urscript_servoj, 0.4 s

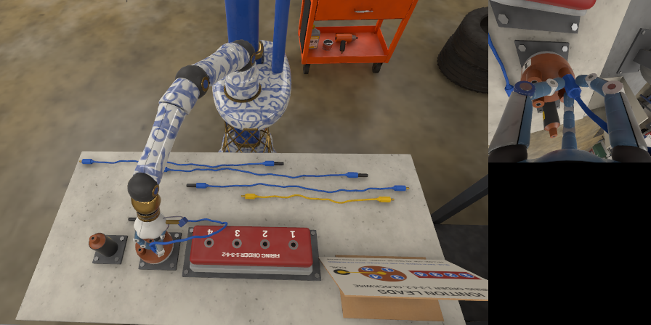R joints 24 61 12 47 -11 53 9, 736 -240 146, 33 -10 -94, 85 -40 34, 20, tips 0 -17 144, 18 9 145, -15 7 144. Torso joints 548. Base. Camera 965 66 1014, -52 -5 -85, -3 100 -3
servoj([0.4275, 1.0621, 0.2015, 0.8123, -0.1882, 0.9299, 0.1530])
rq_move(219)
set_thumb([0.000, -0.017, 0.144])
set_index([0.018, 0.009, 0.145])
set_middle([-0.015, 0.007, 0.144])
set_torso([0.548])
set_base([0.000, 0.000, 0.0000])

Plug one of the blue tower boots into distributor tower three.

servoj([0.4408, 0.9858, 0.2026, 0.9065, -0.1877, 0.9163, 0.1476])
rq_move(133)
set_thumb([0.000, -0.040, 0.147])
set_index([0.041, 0.024, 0.146])
set_middle([-0.034, 0.020, 0.146])
set_base([0.000, 0.000, 0.0003])
